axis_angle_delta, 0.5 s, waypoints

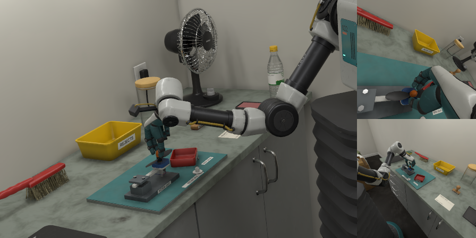R 551 -295 106, 1 1 -100, 28 -96 0, 24, tips 15 27 125, 23 66 125, 6 67 125, -10 40 66, -22 39 60. Base. Camera 709 1344 742, -13 -94 -31, -97 18 -14

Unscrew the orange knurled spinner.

position: 0.1 0.0 0.0; rotation: 0.00 0.02 -1.00 43.4; gripper: 2.5; thumb: 0.0 0.0 0.0; index: 0.0 0.0 0.0; middle: 0.0 0.0 0.0; ring: 0.0 0.0 0.0; little: 0.0 0.0 0.0
base: 0.0 0.0 0.0
